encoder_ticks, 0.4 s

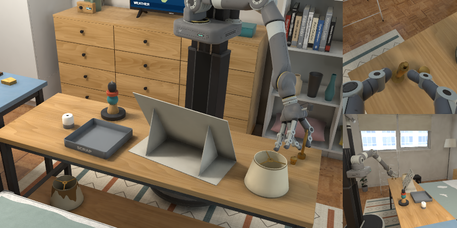R joints -85 76 -25 72 106 13 -2, 348 750 67, 28 55 -79, 92 -38 6, 28, tips 0 -27 176, 30 123 158, 0 24 178, -30 122 159. Torso joints 832. Base. Camera 1821 1106 940, -72 -51 -47, -59 81 3
1086,2911,1765,2870,3253,2199,2029,28,0,-27,176,30,123,158,0,24,178,-30,122,159,832,0,0,2048

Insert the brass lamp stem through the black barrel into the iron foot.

1082,2917,1759,2867,3263,2202,2023,29,0,-27,175,30,125,157,0,25,178,-30,126,156,832,0,0,2048
